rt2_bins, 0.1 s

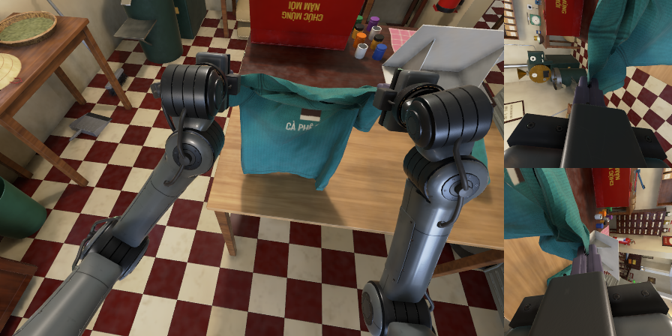R 654 -204 1194, 86 0 -51, 51 0 86, 5. L 655 127 1194, 86 0 -52, -52 0 -86, 5. Base. Head 8 58. Camera 228 10 1526, 53 7 -85, 14 -99 0

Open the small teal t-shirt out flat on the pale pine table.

0 133 127 136 129 125 128 236 133 128 136 128 125 128 237 128 128 128 128 128
